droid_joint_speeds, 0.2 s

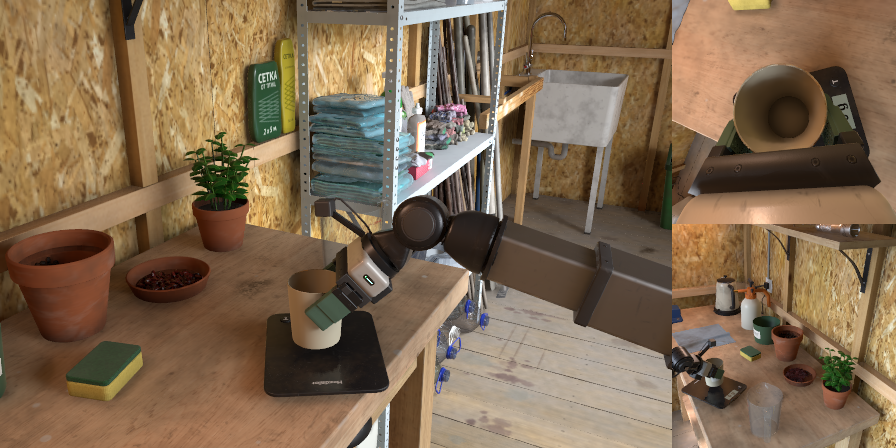R joints -10 104 97 103 16 -58 159, 769 184 98, 66 35 -66, 47 -88 0, 75. Camera 358 894 529, 45 -82 -36, -88 -48 0

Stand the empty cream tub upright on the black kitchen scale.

[-0.02, -0.06, -0.026, -0.026, -0.01, 0.06, 0.00, 0.26]
